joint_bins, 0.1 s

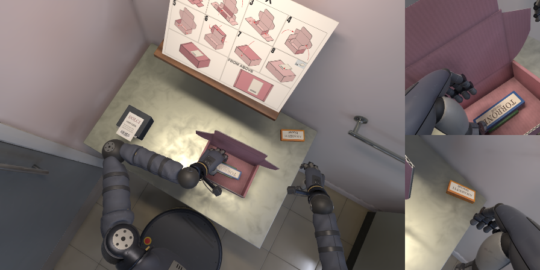R joints 102 28 -116 75 92 -39 28, 683 -113 111, -3 4 -100, 91 40 -1, 72, tips 15 3 125, 21 90 125, 4 91 125, -12 91 122, -27 89 109. L joints 57 55 -55 133 44 -85 79, 486 166 142, 9 -23 -97, -99 -14 -6, 49, tips 15 -15 125, 21 -79 126, 4 -78 125, -13 -79 122, -28 -81 110. Torso joints 635. Base. Camera 354 142 1231, 16 14 -98, 68 -73 0

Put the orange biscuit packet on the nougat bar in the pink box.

124 127 132 121 132 128 106 190 128 128 128 128 128 128 128 128 128 128 128 128 128 128 128 128 128 128 128 128 128 128 129 128 128 128 128 128 128 128 128 128 128 128 128 128 128 128 128 128 128 128
